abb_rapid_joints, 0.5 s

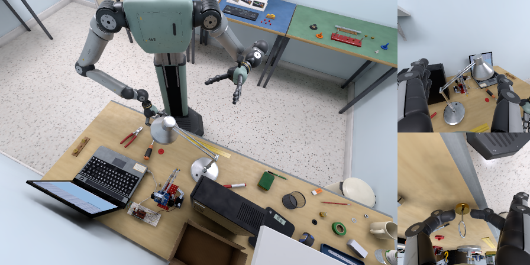R joints 6 47 -59 120 -31 -57 -28, 324 -114 7, 29 22 -93, -63 78 -1, 25, tips 0 -24 127, 23 96 135, 0 19 128, -23 99 132. L joints -6 38 39 135 -63 11 152, 483 246 494, 67 -73 -7, -74 -66 -13, 126, tips 0 76 145, 23 -74 147, 0 -74 147, -23 -74 147. Torso joints 822. Base. Camera 997 87 1073, -48 7 -88, 9 100 3
T_ROB_R: MoveAbsJ [6.4,46.9,-58.9,119.8,-31.4,-57.0,-28.5], vmax, fine, tool0;
T_ROB_R: g_MoveTo 24.5;
T_ROB_R: Set_thumb [0.0,-23.5,127.4];
T_ROB_R: Set_index [23.0,96.2,134.7];
T_ROB_R: Set_middle [0.0,18.7,127.7];
T_ROB_R: Set_ring [-23.0,99.2,131.8];
T_ROB_L: MoveAbsJ [-5.7,38.2,38.7,135.4,-63.4,11.4,151.7], vmax, fine, tool0;
T_ROB_L: g_MoveTo 126.1;
T_ROB_L: Set_thumb [0.0,75.8,144.9];
T_ROB_L: Set_index [23.0,-74.1,146.5];
T_ROB_L: Set_middle [0.0,-74.1,146.5];
T_ROB_L: Set_ring [-23.0,-74.1,146.5];
Set_torso [822.1];
Set_base [0.0,0.0,0.0];

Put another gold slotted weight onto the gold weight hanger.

T_ROB_R: MoveAbsJ [8.7,46.9,-50.6,128.6,-57.7,-59.4,-6.4], vmax, fine, tool0;
T_ROB_R: g_MoveTo 38.3;
T_ROB_R: Set_thumb [0.0,-28.5,129.1];
T_ROB_R: Set_index [23.0,103.6,128.4];
T_ROB_R: Set_middle [0.0,27.6,131.1];
T_ROB_R: Set_ring [-23.0,102.8,128.4];
Set_base [0.0,-0.1,0.0];
